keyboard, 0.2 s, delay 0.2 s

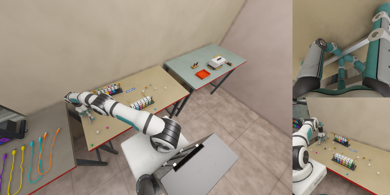R -567 860 431, 1 100 0, -85 1 -52, 11, tips 0 -13 132, 105 -34 136, 7 12 132, -7 12 132, -106 -34 136. Base. Camera 861, 0 82 58, 100 0 0

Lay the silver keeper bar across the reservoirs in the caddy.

> d2 r19 w1 x11 middle 0 -1 0 ring -1 0 0 little 3 1 2
